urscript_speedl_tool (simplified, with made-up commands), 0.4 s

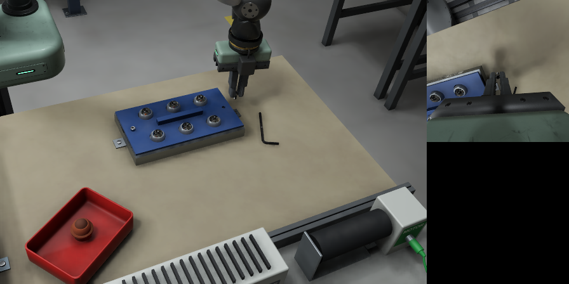R 119 719 866, 0 100 0, 97 0 23, 9. Camera 751, 7 71 70, 100 -9 0

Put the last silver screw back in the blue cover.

speedl(in_tool([-0.006, -0.006, -0.067, 0.00, 0.00, -1.25]), a=5)
rq_move(255)
